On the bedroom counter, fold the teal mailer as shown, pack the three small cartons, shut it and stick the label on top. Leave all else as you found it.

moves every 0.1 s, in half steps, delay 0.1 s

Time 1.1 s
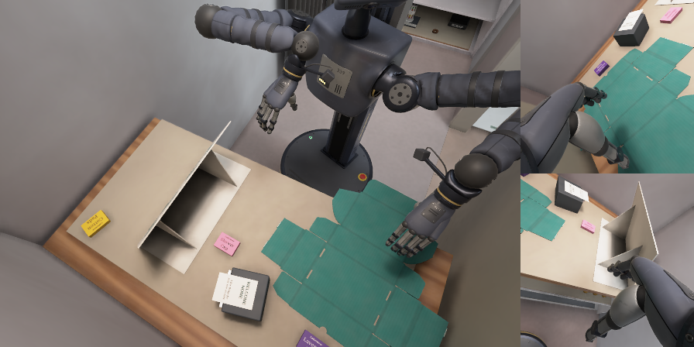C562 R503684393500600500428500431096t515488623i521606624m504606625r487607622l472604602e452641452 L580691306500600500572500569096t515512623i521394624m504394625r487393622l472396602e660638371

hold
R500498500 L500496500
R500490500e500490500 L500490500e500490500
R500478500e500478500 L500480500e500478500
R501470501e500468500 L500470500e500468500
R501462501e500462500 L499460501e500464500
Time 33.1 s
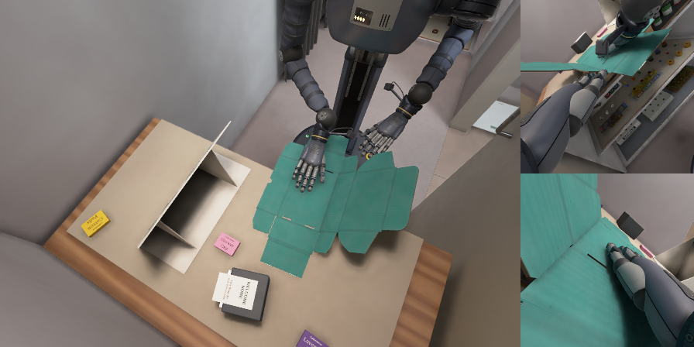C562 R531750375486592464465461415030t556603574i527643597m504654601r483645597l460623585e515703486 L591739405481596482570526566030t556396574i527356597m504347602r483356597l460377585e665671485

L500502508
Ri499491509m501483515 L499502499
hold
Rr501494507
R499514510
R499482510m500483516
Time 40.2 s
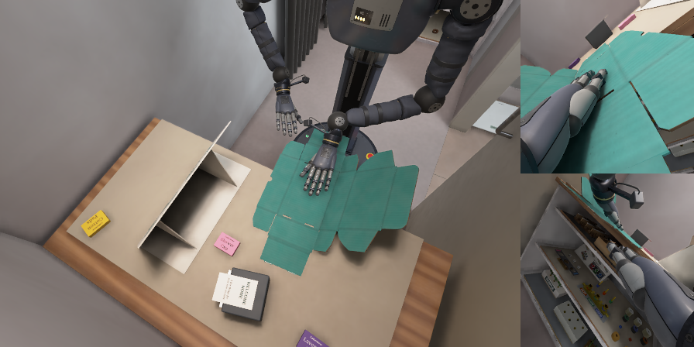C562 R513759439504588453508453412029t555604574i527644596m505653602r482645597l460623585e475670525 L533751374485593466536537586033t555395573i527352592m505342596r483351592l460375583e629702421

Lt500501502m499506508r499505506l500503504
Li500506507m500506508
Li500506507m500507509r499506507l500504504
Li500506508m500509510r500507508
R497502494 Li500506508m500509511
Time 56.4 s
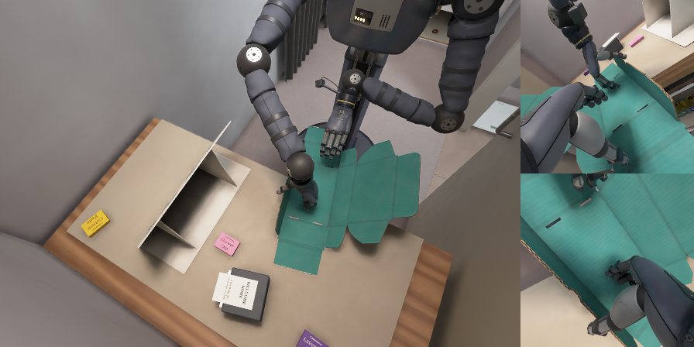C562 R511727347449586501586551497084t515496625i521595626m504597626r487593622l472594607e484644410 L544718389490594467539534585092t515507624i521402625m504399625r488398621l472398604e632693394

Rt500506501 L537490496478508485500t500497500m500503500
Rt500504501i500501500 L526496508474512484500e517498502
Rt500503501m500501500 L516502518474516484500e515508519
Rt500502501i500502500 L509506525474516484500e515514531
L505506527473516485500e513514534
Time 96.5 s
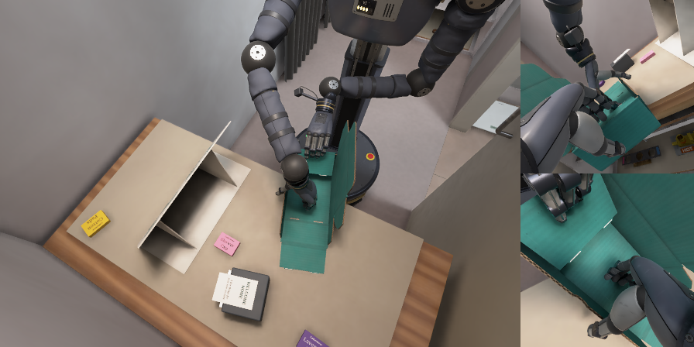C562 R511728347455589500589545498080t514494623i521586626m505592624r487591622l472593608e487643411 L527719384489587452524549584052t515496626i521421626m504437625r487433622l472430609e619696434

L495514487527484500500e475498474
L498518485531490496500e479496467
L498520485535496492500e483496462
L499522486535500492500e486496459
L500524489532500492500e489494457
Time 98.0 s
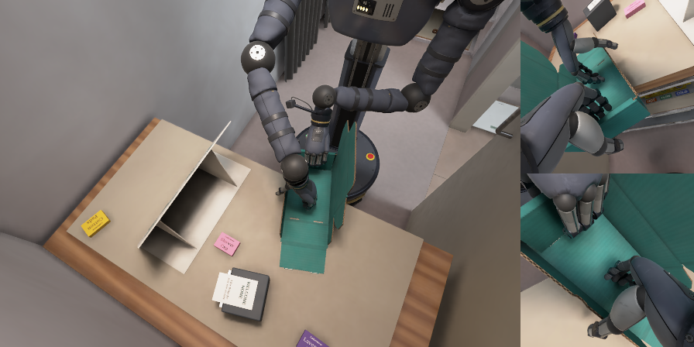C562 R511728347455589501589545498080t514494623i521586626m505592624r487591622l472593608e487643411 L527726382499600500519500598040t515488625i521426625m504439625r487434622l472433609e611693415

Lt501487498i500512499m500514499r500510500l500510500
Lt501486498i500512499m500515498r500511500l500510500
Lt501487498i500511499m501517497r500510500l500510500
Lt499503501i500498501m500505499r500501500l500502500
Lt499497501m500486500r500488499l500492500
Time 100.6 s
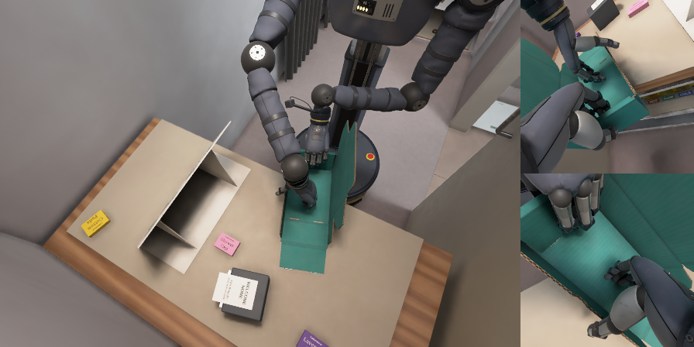C562 R511728347455589501589545498080t514494623i521586626m505592624r487591622l472593608e487643411 L527726383499600495516505598017t515466623i521435624m504434624r488435622l472434609e612693417

L498500496485500502500i500517495r500506498
L498498496485500502500t503473488m500505498l500501500
L497498494483500503500
L497498494483498503500t503473488i499516494m500505498l500503500
L497496494483498503500r500504499
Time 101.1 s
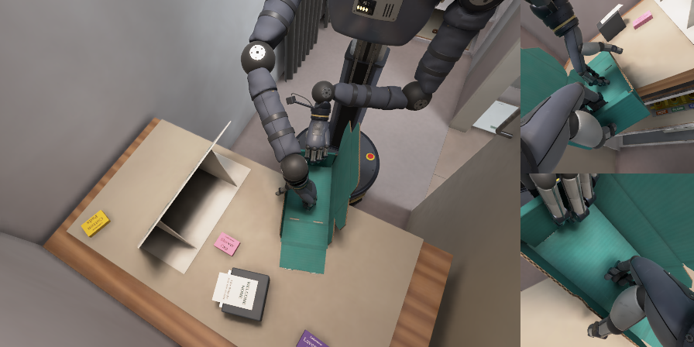C562 R511728347455589500589545498080t514494623i521586626m504592624r487591622l472593608e487643410 L527726383497598480516520596008t515462622i521440624m504438623r488439621l472435609e614694418

L497494494485500502500
L496494493490500502500t503475489m500503500r501504499l501503499
Li499514495
Lm500503499r501504499
Ll501502500
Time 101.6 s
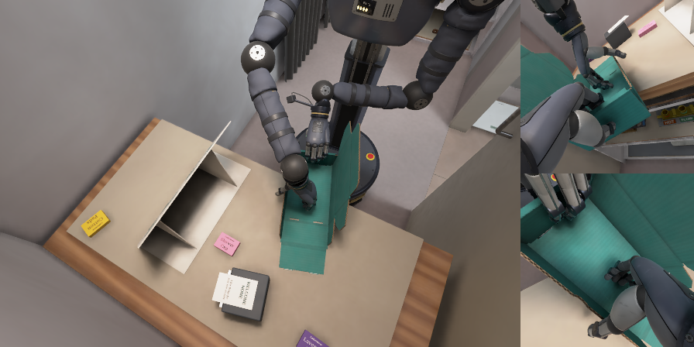C562 R511728347455589500589545498080t514494623i520586626m504592624r487591622l472593608e487643410 L527726384495596472516528595005t515460623i521441624m504440623r488440621l472437609e615694419

Lt503476489i499513495
L495496490503500500500t503479491i499511495m500502499
L497498489508500500500t502482492i499510496m500501500
L497502489515498498500t502483493i499509496
L497506489520498496500t502484494i500508497r500503499e490496490
L495508490520500496500t502485495
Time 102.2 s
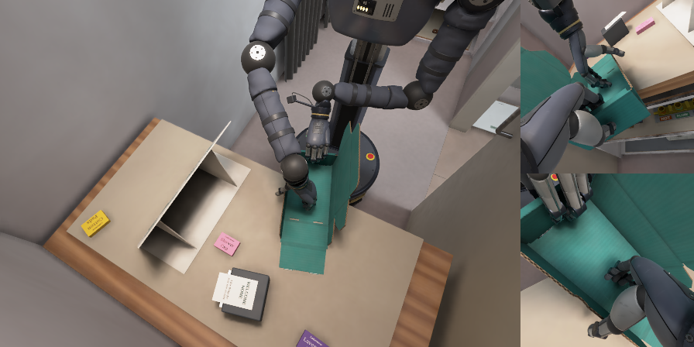C562 R511728347455589500589545498080t514494623i520586626m504592624r487591622l472593608e487643410 L527726383496598480516520597005t515460623i520441624m504440623r488440621l472438609e614693418

L497510492515500498500t502486495i500508497m501500500
L497510492510500498500l500501500
Lt502487495
hold
Li500507497
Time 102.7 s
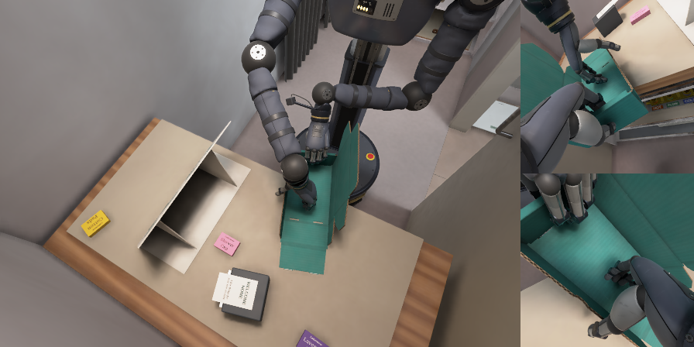C562 R511728347455589500589545497080t514494623i520586626m504592624r487591622l472593608e487643410 L527726383497599489517511598005t515460623i521441624m505439624r488440621l472439609e613693417

Lt502488495
hold
Lt502488496
Li499507498
Lt503481493i499511497m500503499r500503499l500501500
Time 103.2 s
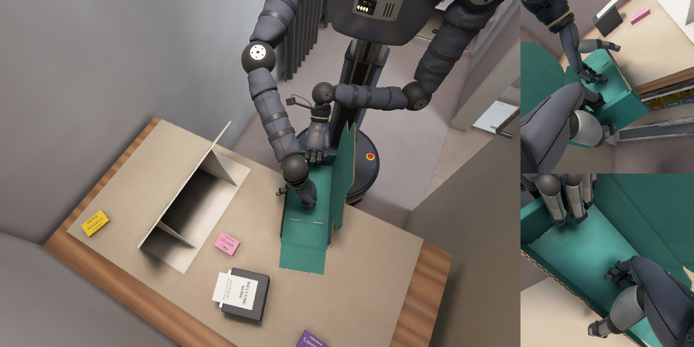C562 R511728347455589500589545497078t514495624i520586626m504591624r487591622l472593608e487643411 L527726383498599489517511598005t515461623i521441624m505439624r488440621l472439609e613693417

L498508496t505469483i499518493m500506497r500505498l500502499
R490516505 L500506494t506466481i499519491m500507496
R490482505 Lt506466481i499521491m500508497r501506498l500503499
R492444503t501504501i501506500m500501501r500499500l500499500 Ll500502500
R496412499t501499500i501505499m500503500r500507500l500506498e467440497 L500502497500500500500i502522490l501501500
R500402503i500503500 Ll501501500
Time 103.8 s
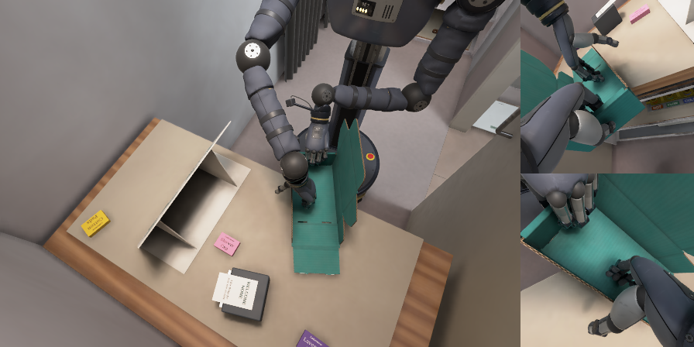C562 R510721347453588501588547498082t515498624i521595626m504595625r487591622l472592608e482635411 L527727382498599490517510598003t516458623i516440625m504441623r488444620l472441609e613694417

R502428504 Lt504466481i502525488m500508496
hold
R497498497
hold
L500502500i496523489m500507497r500503499
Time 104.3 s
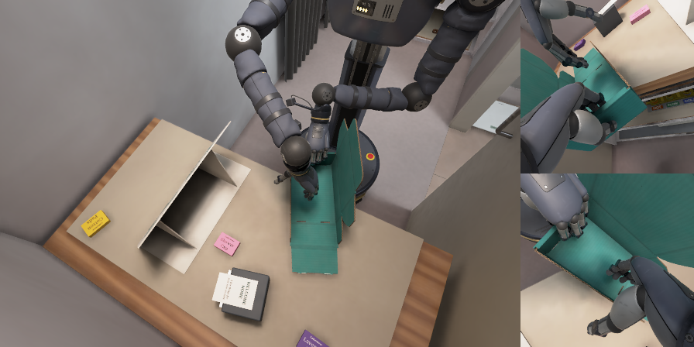C562 R510708347452588501588548498087t515496624i521598625m504598625r487598622l472599605e479630411 L527727383498599490517511598003t518459623i523441625m504442623r488443620l473442609e613693417

hold
R504484501 L501498501
R508452500500500497500 L502498504
R506442505497500494500
R498466517493502493500 Lt500465480
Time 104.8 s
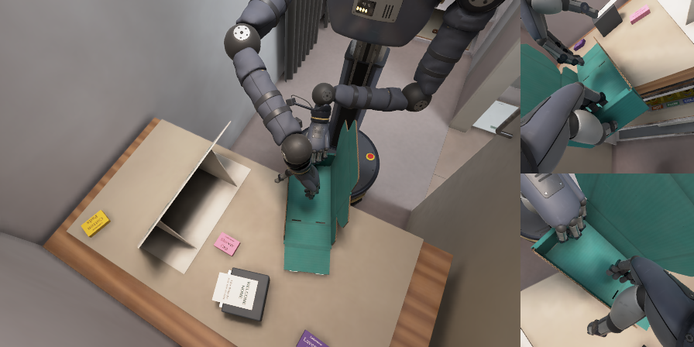C562 R511702347454589501589546498087t515496624i521598625m504598625r487598622l472599605e476626412 L527727383498599490517510598003t518460623i526441625m504441623r488442621l473442609e613694417

R489492536486502492500 L503500500500502500500
R479500555478504491500 L508498500506510500500
R474498569474506487500e411496589 L513496498508520500500i494523489m501508496l501501500
R474498575471506484500e416494599 L520496496510528498500
R477502572470508483500 L525498493508534497500
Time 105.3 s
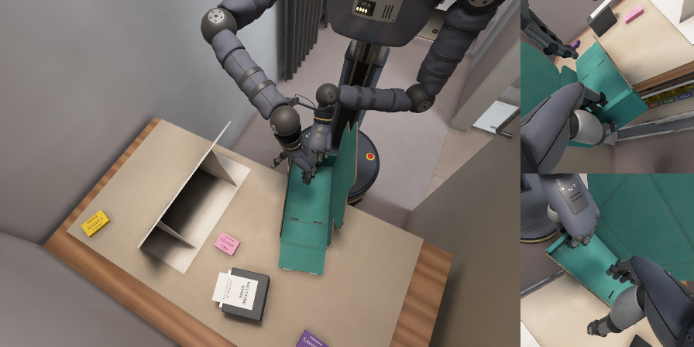C562 R507699360462591485592536486087t515496624i521598625m504598625r487598622l472599605e456625432 L529726383497600494528506596003t517459623i521441625m504441623r488442620l474442609e619693414

R479508557470510483500 L528498491508536497500t502466481l499500500
R480512545471510484500 L528500488510536495500
R482514537472512483500 L529500486510536495500
R480516533472512483500 L531500485508534494500
R481518532472512483500 L532500483508534494500
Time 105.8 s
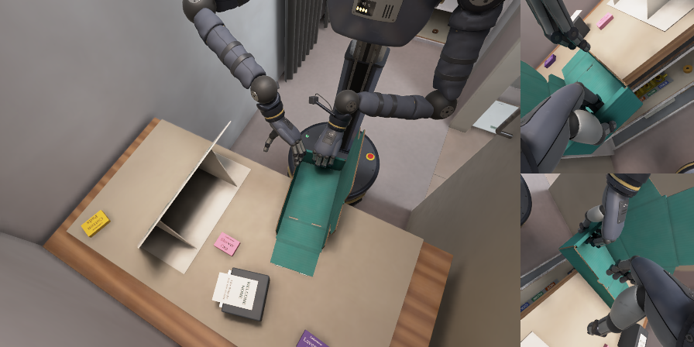C562 R501701373474589462594515469087t515496624i521598625m504598625r487598622l472599605e445630458 L538726380501600503558497581003t516459623i517440625m504442623r488445620l473442609e632690404

R481518532472512483500 L532500480508536494500
R481518532472512483500 L532500478507536493500t501466480i502525488l500501500e538470448
R481518532471512481500 L532502475505536494500r500500501
R481518532471512484500 L531502469504534496500
R484516529473512485500 L531500466501532499500
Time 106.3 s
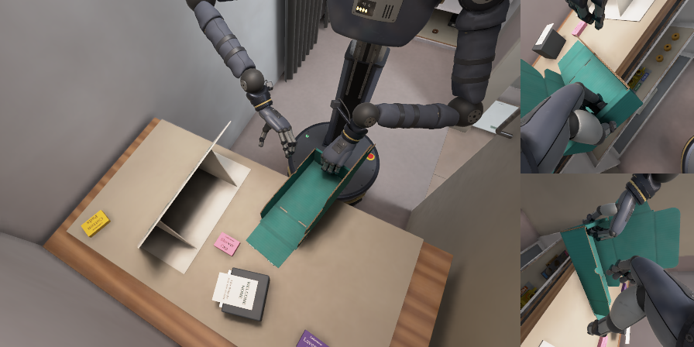C562 R496706381483579442590489458087t515496624i521598625m504598625r487598622l472599605e444638482 L546726374508599507582489557003t516460623i521441625m505442623r488444620l473443609e643683391

R487514526475510485500 L530500465500528500500i498523489m500507497r500504499
R488514524480508487500 L528500464500526500500
R485516525481506488500 L530500459501528499500
R485518527480500487500 L532500454501532499500
R488516527482492484500e512508531 L531500449501534499500
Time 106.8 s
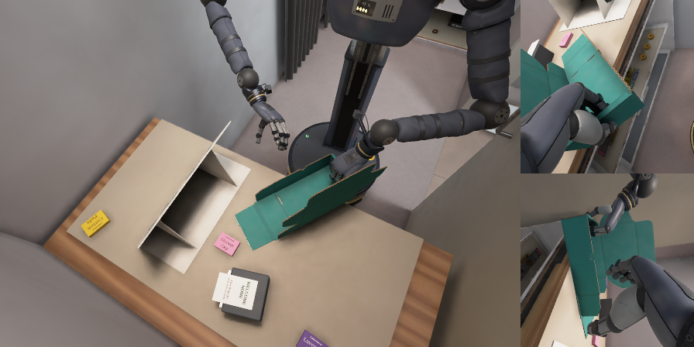C562 R493709388488567427584468456087t515496624i521598625m504598625r487598622l472599605e451648499 L555726364511599504594488532003t516460623i521441624m504442623r488444621l473443609e652673382

R492512526485482484500 L531500447500534500500
R495510526488474483500 L529502448500536500500
R495510523490470485500 L527502451501536499500
R497510521491470486500 L522500453501536499500
R498508523492472485500 L521500454500536500500
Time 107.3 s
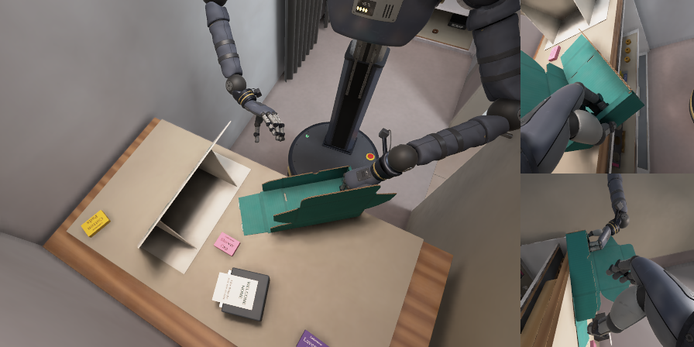C562 R492711395514557419584451479087t515496624i521598625m504598625r487598622l472599605e450647497 L563726349512599501599488499003t516460623i521441624m504442623r488444621l473443609e653665374

R498506520494476486500 L517500456500536500500t500465480r500504499
R499504513494482492500 L515500457500536500500
R500502506497490494500 L513500457500536500500
L510500457499536499500
L507500463499536499500
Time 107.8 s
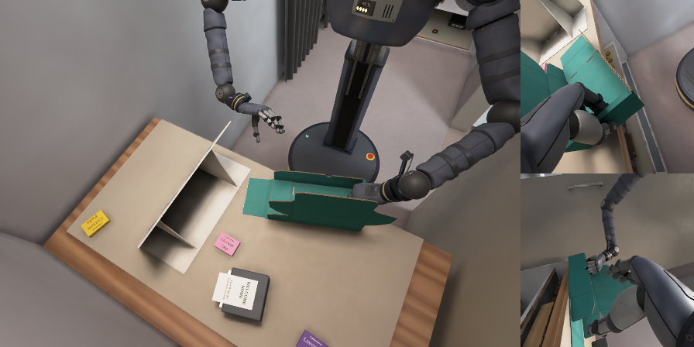C562 R492712398532551420582442496087t515496624i521598625m504598625r487598622l472599605e450649494 L567726337511599497593489466003t516460623i520441624m504442623r487445621l473443609e646661369

L503500470499536499500
L498500476500536500500
L494500480501536499500
L489500482500536497500
R499502501 L485500484499536499500
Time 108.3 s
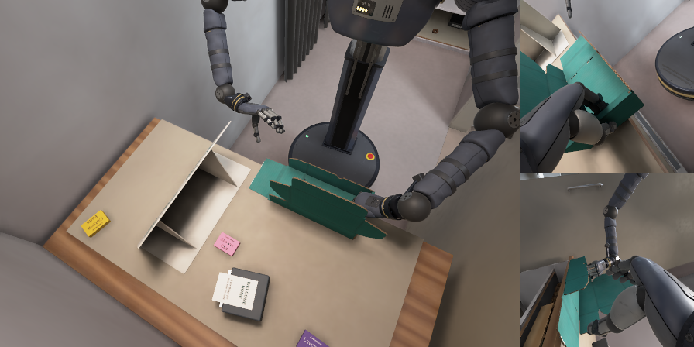C562 R492712398532551421582442496087t515496624i521598625m504598625r487598622l472599605e450649494 L566726329509599494576489436003t516460623i520441624m504442623r487445621l473443609e633659364

L478500488499536499500
L466500493499534499500
L453500497500532500500
L445500501500530500500t499465480m500506498r501505498
L449500502499526499500
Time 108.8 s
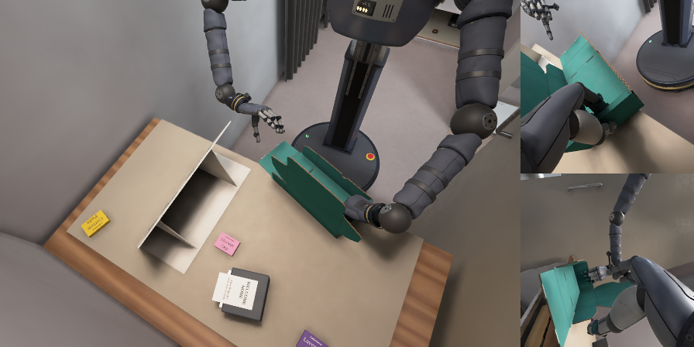C562 R492713399532551420582442496087t515496624i521598625m504598625r487598622l472599605e450649494 L557726327506599491552489415003t516460623i520441624m504442623r487445621l473443609e613654362

L462500503499518499500
L480500501499510499500
R503498500 L494500500
L500500500
hold
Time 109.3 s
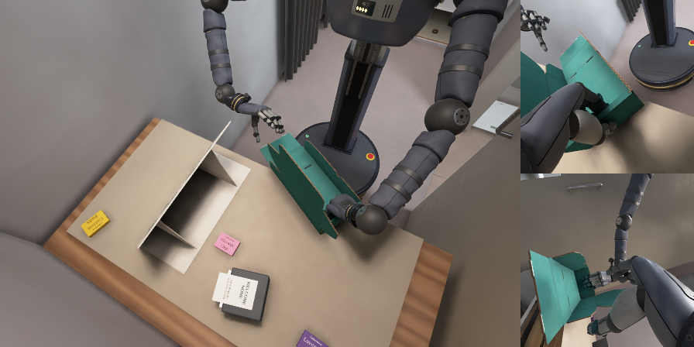C562 R492713399532551420582442496087t515496624i521598625m504598625r487598622l472599605e450649494 L550726327506599490541489410003t516460623i520441624m504442623r488445621l473443609e603652363

hold
hold
hold
L503498503
R501500501
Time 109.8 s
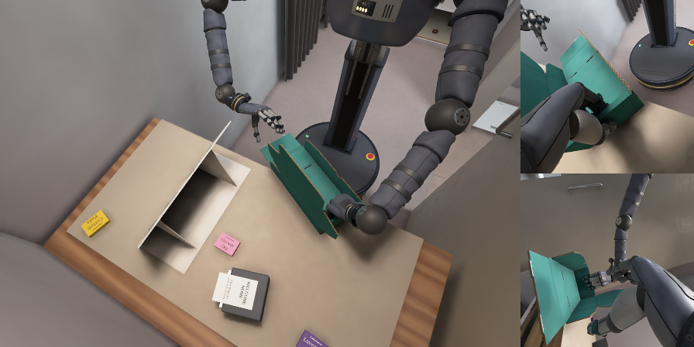C562 R492713399532551420582442496087t515496624i521598625m504598625r487598622l472599605e450649494 L550726327506599490541488410003t516460623i520441624m504442623r488445621l473443609e604652363

hold
hold
hold
R502506486 L499498501t498481492i500512496m500503499r500502499
R507514469 Lt500499500i500501500m500501500r500501500
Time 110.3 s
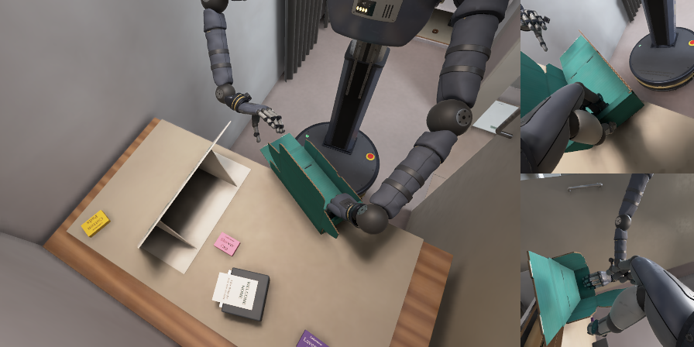C562 R492713398532551420582442496087t515496624i521598625m504598625r487598622l472599605e450649493 L550726328506599490541488410004t516460624i521441625m504442623r488445621l473443609e605652363

R514524447 L501496499t500501500i500498500m500498500r500498500l500498500
R515530434 L501494499t500502500i500497500m500497500r500497500l500497500
R512526440499502501500 L500478500t499502499i500496500m500496500r500495500l500495500
R510518457 L500462500t499511500i500492500m500491501r500490500l499489500
R505508480 L500446500t499519500i500484500m500483501r500487500l500486501
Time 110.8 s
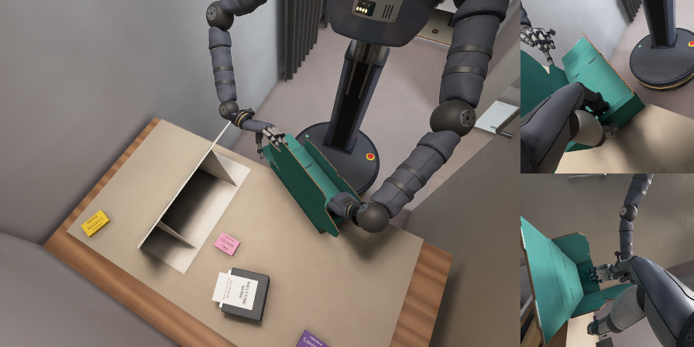C562 R496720383532551420582443496087t515496624i521598625m504598625r487598622l472599605e454659482 L550721328506599490541488410014t515466624i521436625m504437623r488439621l473437609e608652362

L501440501t500525501i500477501m500478502r500476501l499478501e528480482
L501442501t500519500i500484500m500483501l500482500
L500452500i500493500m500492501
L497472500501494501500l500495499
L496492504501488501500
